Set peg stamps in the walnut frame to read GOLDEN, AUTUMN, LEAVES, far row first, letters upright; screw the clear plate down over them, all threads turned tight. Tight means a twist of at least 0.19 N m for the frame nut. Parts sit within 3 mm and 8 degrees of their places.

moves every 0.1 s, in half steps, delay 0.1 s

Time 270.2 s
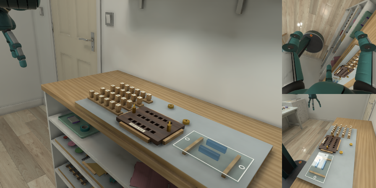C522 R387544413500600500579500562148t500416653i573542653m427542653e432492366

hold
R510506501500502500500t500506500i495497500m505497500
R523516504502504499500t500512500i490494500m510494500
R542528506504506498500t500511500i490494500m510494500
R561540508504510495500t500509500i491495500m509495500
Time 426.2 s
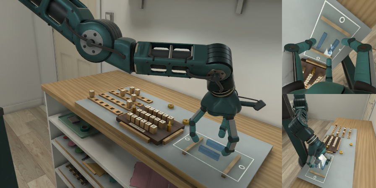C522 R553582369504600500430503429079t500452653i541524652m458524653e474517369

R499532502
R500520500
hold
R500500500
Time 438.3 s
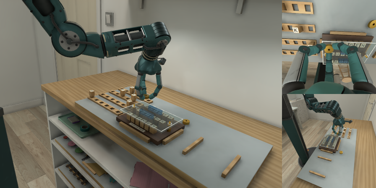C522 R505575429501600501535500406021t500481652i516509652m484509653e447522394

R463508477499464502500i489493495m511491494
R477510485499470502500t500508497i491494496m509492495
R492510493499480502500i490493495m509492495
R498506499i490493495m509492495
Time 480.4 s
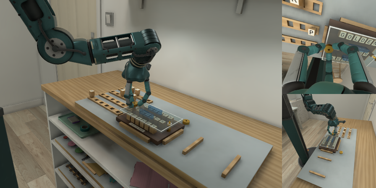C522 R496580424500600500542499409023t500480652i516509652m483510653e439527391

R498498499501612498500i490494495
R498500501501612498500t500507497
R498498501501612498500t500504499i495497498m506497498
R498498501501612498500t500499500i500500501m501500500
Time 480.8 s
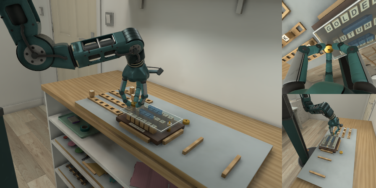C522 R496580424499600499463499407022t500480652i516509652m483510653e426531389

R499498502i501500500m499500500
R502500501499482498500t500499500i501501500m498501500
R500502500498420499500t500498500i501501499m497501500
R501502498500398500500t500498500
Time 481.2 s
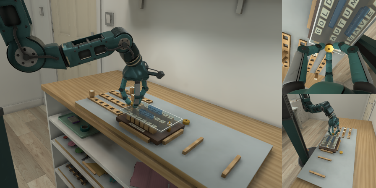C522 R495580424500600500430500429025t500479652i518511653m483510653e422532389

R502500499500394500500t500500501i499500500m505497500
R502498501500394500500t500500501i499500500m505497500
R501498502502418501500t500499500m505497499
R502498501502460501500t500503499i497498499m504498498
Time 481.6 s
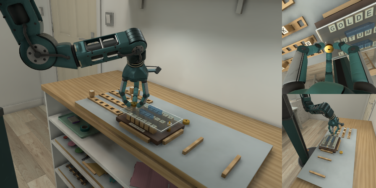C522 R495580424500600499499499400026t500478653i519511653m483510654e431530389

R502500499499512502500t500507497i493496496m508495495
R502500499498564501500t500510496i489493494m512493493
R500500500498594499500m512493493
R500498500501604498500t500504498i494497498m509495496
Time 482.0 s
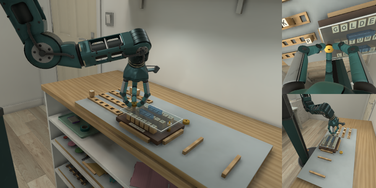C522 R495580424499600499496499400022t500480652i517510651m483510653e431529389

R500500500501604498500t500502499i497498499m504498498
R500500500501604498500t500501500i501500500m499500501
R501500502501582498500t500500499m499501501
R501500502501542498500t500499500i502501500m498501500
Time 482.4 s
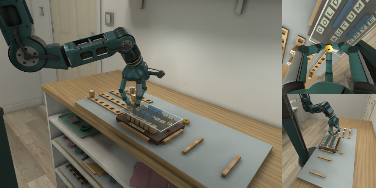C522 R495580424500600500428500431023t500479652i517510652m483510653e422532389

Rt500498500i502501500m498501500
hold
hold
R498500499499466502500i499500500m498501499
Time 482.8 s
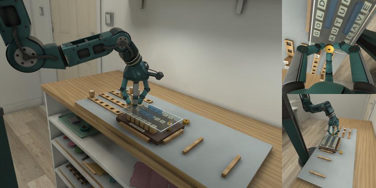C522 R496580424500600500416500445028t500478652i519511652m481511653e420532389

R498500499499432502500t500499500i500500501
R501500498500418500500
R500500500500418500500i501501500
R502500501500418500500
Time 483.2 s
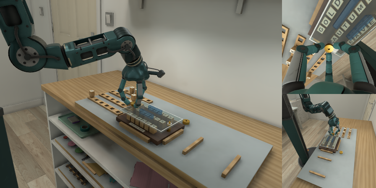C522 R495580424500600499443500418030t500477652i520511652m479512652e423532389

R502502501500424500500
R502502501502450501500i501500500
hold
hold
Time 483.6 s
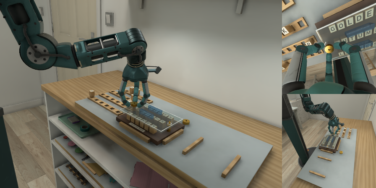C522 R496580424501600500491500400031t500477652i520512652m479512652e430530389

Rt500502500i499499500m502499500
Rt500504500i497498500m504498500
R500500500
Rt500504500i497498500m504498500
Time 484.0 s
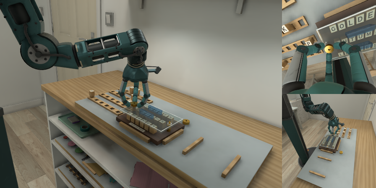C522 R495580424500600500492500400028t500478652i520511652m481511652e431530389

Rt500499500i501500500m502499500
Rt500510496i487493494m513492493
Rt500520489i475485484m526485483
Rt500522488i473484482m527484481
R500500500t500519490i476486485m524486485
Ri476486484m524486484
Ri475485484
Rt500519490i474485483m525486483
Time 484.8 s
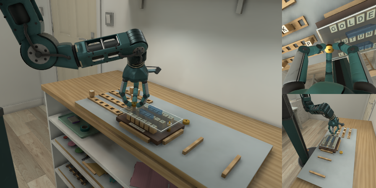C522 R495581424500600500492500400021t500482651i517510651m484509651e430530389

R500500500498506499500t500520489i474485482
R500500500498538499500i473484482m526485482
R501500498500574500500t500522488i471483480m528484480
R501498498500592500500t500523486i470483478m530483478
R498498499501590498500t500525485i470482477m531482476
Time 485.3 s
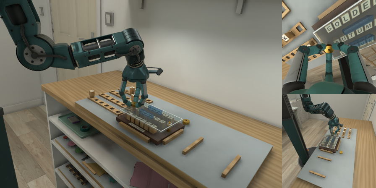C522 R496581424500600499465499406020t500482651i516509651m484509651e427531389

R500498500501572498500t500526484i469482476m532482475
R500498500501550498500
R498498499500534500500
R498498499500524500500
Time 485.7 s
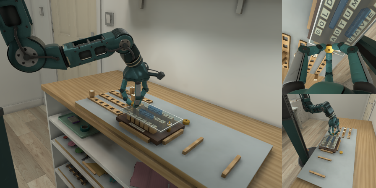C522 R496581424500600500423500436019t500482651i516509651m484509651e421532389

R498498499500514500500
R498498499
hold
hold
